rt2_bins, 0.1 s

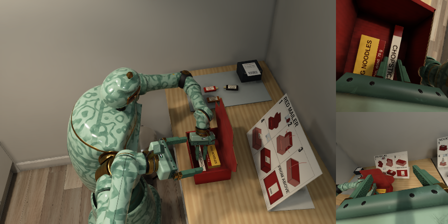R 398 -282 445, 88 37 -29, 36 -93 -8, 110. L 445 9 30, -10 -44 -89, -98 -14 17, 23. Base. Camera 399 -859 1225, -7 70 -71, 100 1 -8

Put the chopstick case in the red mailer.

0 128 128 128 128 128 128 0 128 128 127 128 128 128 166 128 128 128
